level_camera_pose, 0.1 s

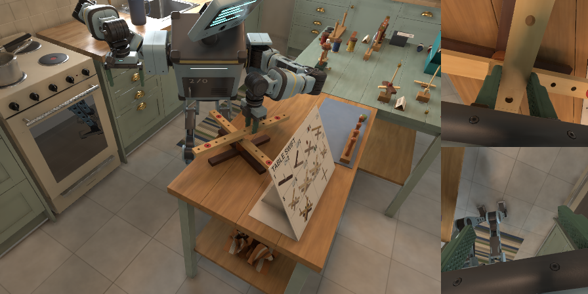R -356 595 1038, 0 100 0, -100 0 -6, 110. L 150 747 957, 0 100 -1, 55 -1 -84, 33. Base. Camera 1661, 2 67 75, 100 -3 0
R411649510500600500400500494110 L537687489500600499555499416033 B500500500

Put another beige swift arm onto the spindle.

L536688494500600500555500416023
